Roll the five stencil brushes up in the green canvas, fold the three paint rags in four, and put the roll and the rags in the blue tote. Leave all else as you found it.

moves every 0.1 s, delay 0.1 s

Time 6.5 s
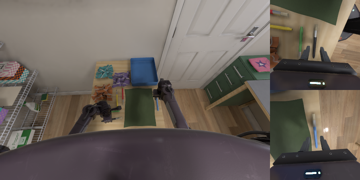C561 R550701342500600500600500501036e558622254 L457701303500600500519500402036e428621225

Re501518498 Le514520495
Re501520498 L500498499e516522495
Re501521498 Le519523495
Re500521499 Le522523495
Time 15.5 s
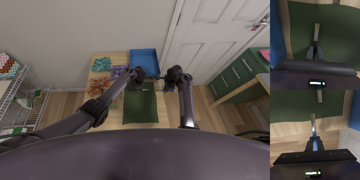C561 R558674347500600500498500600013e557621260 L509683352500600500505500400013e462606280

Re497508504 Le501509501
R499499499
hold
hold
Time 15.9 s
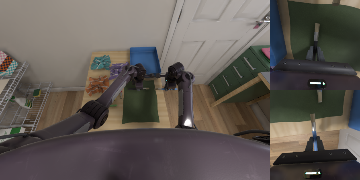C561 R558671347500600500498500600013e555621260 L509680352500600500505500400013e462606280

hold
L499501499
L500503500
L501505501
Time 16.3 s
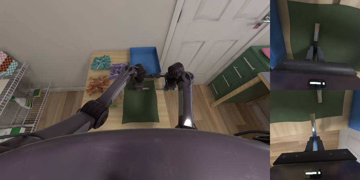C561 R558671347500600500498500600013e556621260 L509681352500600500505500400013e462606280

L501505501
L501504500
L500503500
L500502499500499500500
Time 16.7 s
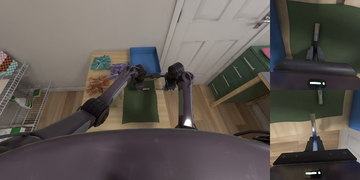C561 R558672347500600500498500600013e556621260 L510684353500600500505500400013e463604282

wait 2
L499498499
L499499499500500500511
L499499499
hold
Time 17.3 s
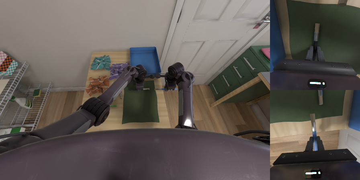C561 R558672347500600500498500600013e556621260 L510684353500600500506500400013e464604282

hold
hold
hold
hold
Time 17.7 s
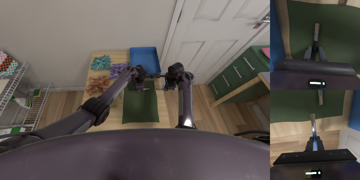C561 R558672347500600500498500600013e556621260 L510684353500600500506500400024e463604282

hold
R499499499 L498493498500500500504
R498499499500499499500 L496486498
R497499499 L495481498
R496499498500499500500 L493480497
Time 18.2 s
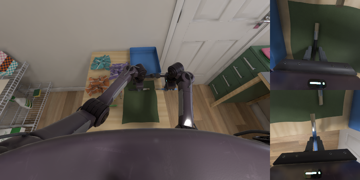C561 R558672347500600500497500600013e556621260 L509680353500600500506500400024e463606280

R494499498500499500500 L489484495
R489499498500499500500 L484490492
R481500499 L476493488
R473501499500499500500 L467494483500499500500
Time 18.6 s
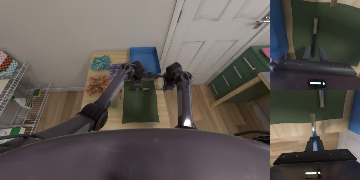C561 R553672347500600500496500600013e555621260 L502674350500600500506500400028e460610274

R466501498 L459495478
R461501498 L454496474500499500500
R459502498 L452496473500499500500
R459502499 L452497472
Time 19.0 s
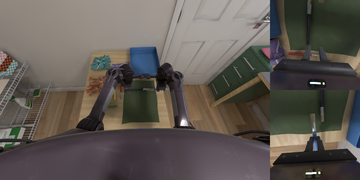C561 R537673346501600500495500600013e553620261 L483672340500600500508500400028e457619259

R463502499 L455498473500499501500
R466503498 L459499475
R469503498501499500500 L463501476
R472503499 L466502476
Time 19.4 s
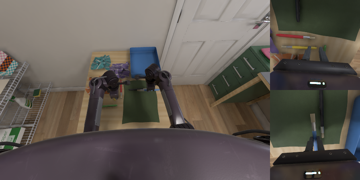C561 R522674346501600500495500600013e552619263 L465672328500600501509501400028e458622246

R475505499 L468504476
R477506498500500501500 L470506478
R482506498 L477507483
R488506499 L486508489
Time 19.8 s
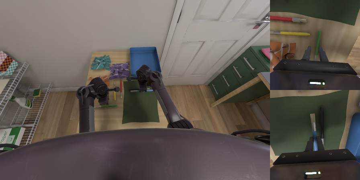C561 R513677346500600500494500600013e550618266 L453674320500600501509501400028e458623237

R495507499 L494511494
R500509500 L499513498
R501510499 L500514500500499500500
R501509499 L500515500
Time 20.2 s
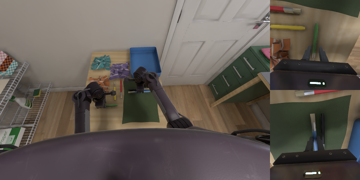C561 R511681346500600500494500600013e551618267 L450680318500600500509500400028e451624236

R501507499 L500512499
R500505499 L500509498
R500502499 L501504499
hold
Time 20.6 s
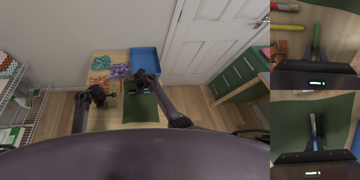C561 R511684346500600500494500600013e552618268 L450684318500600500510500400028e446624236

L501499499
hold
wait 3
R501499499 L501499500
hold
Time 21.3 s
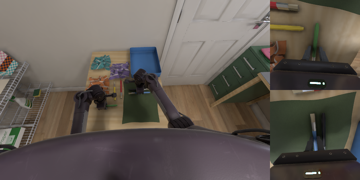C561 R511684346500600500494500600013e552618268 L451684318500600500510500400028e446624236

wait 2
R501500499500500500510 L501500499500500500496
R501500499500500500506
L500499499
hold
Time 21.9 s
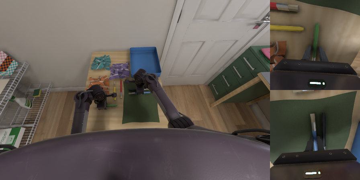C561 R511684346500600500494500600019e552618268 L451684318500600500510500400024e446624236

L500499499500500500496
hold
R500499499 L501499499500500500496
hold
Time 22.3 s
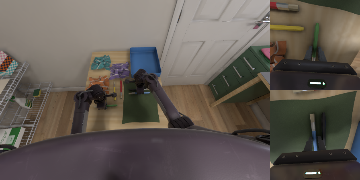C561 R511684346500600500494500600019e552618268 L451684318500600500510500400016e446624236

L500499500500500500496
hold
L501500499500500500496
hold
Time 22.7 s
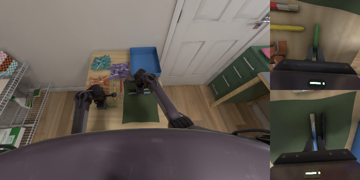C561 R511684346500600500494500600019e552618268 L451684318500600500510500400013e446624236

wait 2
R502495499 L502494500
R503489499 L503488501
R504484499 L505482503
R505482499 L507480503
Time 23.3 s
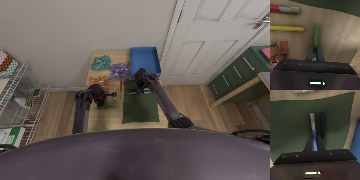C561 R512681346500600500494500600019e551618267 L451681319500600500510500400013e452623237

R508483500 L510483505
R512486501 L513488508500501500500
R522489503 L522491513
R533491506 L531494518500502500500
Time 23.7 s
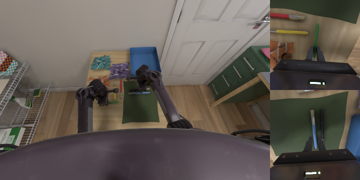C561 R518674347500600500494500600019e550619265 L458674323500600500509500400013e457623241

R541492508 L539495522
R544493508 L542496524501502500500
R540493508 L542497523
R534494507 L541498521
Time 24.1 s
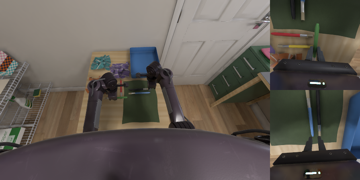C561 R535671350500600500494500600019e552619265 L475673334500600500506500400013e456621252

R528494505 L541499520
R525495504 L541500519
R522495504 L541501518e506485536
R519495504 L540502517
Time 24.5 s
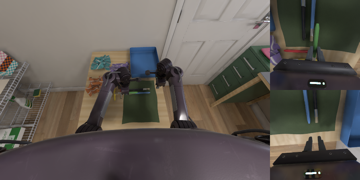C561 R547669353500600500494500600019e554619266 L494673343500600500506500400013e458616266

R515496503 L535503515
R511497502 L530503511
R507498500 L521504507
R503498499 L513505504
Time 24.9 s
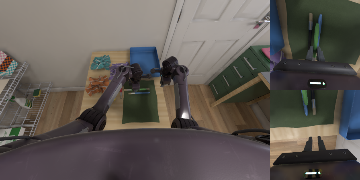C561 R552668354500600500494500600019e555618267 L506675348499600500506500400013e461609275

L508508502e502488515
L506511500
L503510500
L502507500
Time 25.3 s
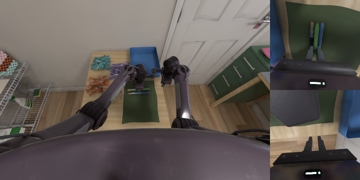C561 R552668354500600500494500600019e555618267 L510680349500600500506500400013e461606279

L500503499
hold
hold
hold
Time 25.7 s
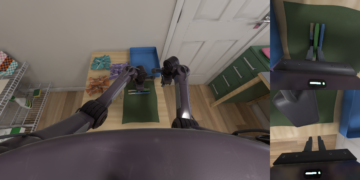C561 R552668354500600500494500600019e555618268 L510681349500600501506501400013e461606280

hold
R499499499
R498499499
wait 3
L499499499500500500513
hold
hold
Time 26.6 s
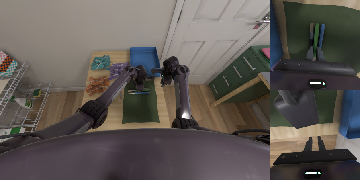C561 R552668354500600500494500600019e555618268 L510681349500600500506500400013e461606280

hold
hold
hold
hold
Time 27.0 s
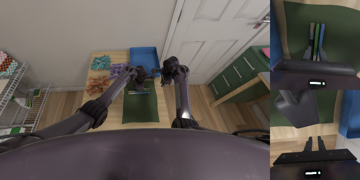C561 R552668354500600500494500600019e555618268 L510681349500600500506500400026e461606280

hold
L498495498500498500500
L495490499500496500500
L492487499500493500500
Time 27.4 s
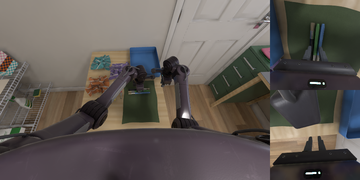C561 R552668354500600500494500600019e555618268 L509679349500600500509500400026e461607279

L491486500500491500500
L490490500500490500500
L490494500500490500500
L489497499500489500500
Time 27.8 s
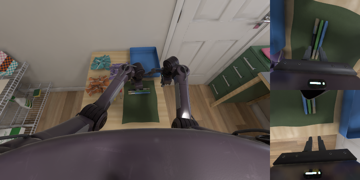C561 R552668354500600500494500600019e555618268 L505675350500600500525500403026e461609276

L489498499500488500500
L488498500500487500500
L487498501500486500500
L487499500500484500500
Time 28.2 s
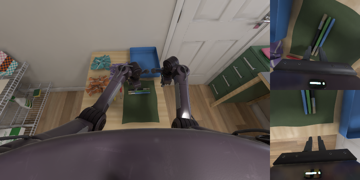C561 R552668354500600500494500600019e555618268 L500675350500600500545500411026e459611274

L486498501500484500500
L486499501500483500500
L486499501500483500500
L486498500500483500500
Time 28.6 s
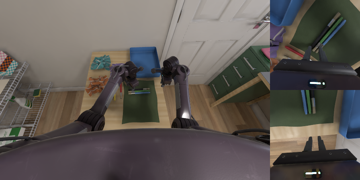C561 R552668354500600500494500600019e555618268 L495674351500600500564500423026e458613271

L485498500500482500500
L485499501500482500500
L486499502501482500500
L486499501501482500500
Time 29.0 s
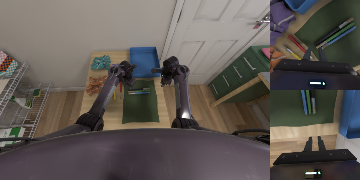C561 R552668354500600500494500600019e555618268 L488674352500600500583500444026e456614269

L486499500500483500500
L487499500500484500500
L488499501500484500500
L488499501500484500500
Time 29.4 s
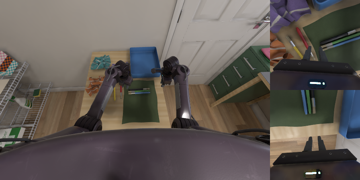C561 R552668354500600500494500600019e555618268 L483674352500600500594500467026e455616267

L489499501500485500500
L490499500500486500500
L490499500500487500500
L491499500500488501500
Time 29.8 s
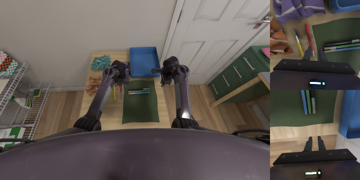C561 R552668354500600500494500600019e555618268 L478674353500600500600500491026e454616266

L493500501500490501500
L494504501501491500500
L494507500501491500500
L495509499500493500500
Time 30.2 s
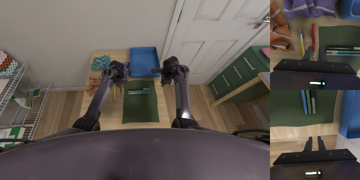C561 R552668354500600500494500600019e555618268 L476676354500600500600500503026e453616266

L497508500500495500500
L498504500500497500500
hold
L500499499
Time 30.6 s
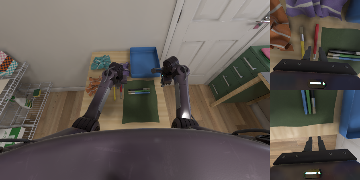C561 R552668354500600500494500600019e555618268 L475678354499600500600501508026e453616266

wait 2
L500501499
L500503499
L500505499
L500508499
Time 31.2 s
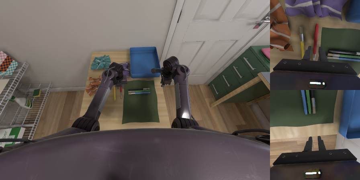C561 R552668354500600500494500600019e555618268 L475680354500600500600500508026e453616266

L500509499
L500508499
L500506499
L499504498
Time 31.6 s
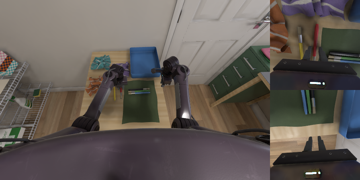C561 R552668354500600500494500600019e555618268 L475684354499600500600501508026e452616267

L499502498
hold
hold
L500499499500500500496
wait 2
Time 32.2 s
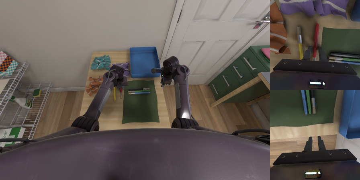C561 R552668354500600500494500600019e555618268 L475684354499600500600501508026e452616267

hold
hold
L500499499500500500496
hold
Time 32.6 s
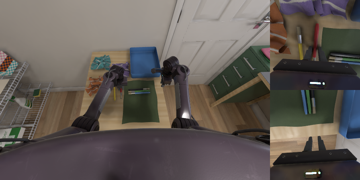C561 R552668354500600500494500600019e555618268 L475684354499600500600501508018e452616267

L500499499500500500496
hold
L499500499501500499496
hold
